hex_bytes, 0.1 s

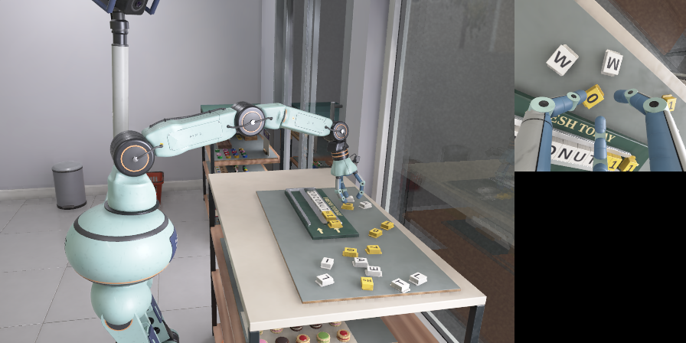R 347 600 1560, 26 96 -8, 22 -14 -96, 46, tips 0 -31 146, 27 16 146, -27 16 147. Base. Camera 658, 0 31 95, 100 -1 0

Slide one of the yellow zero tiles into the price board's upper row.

8007F585D7F680B80DAC5800800800800800800800800800800800800
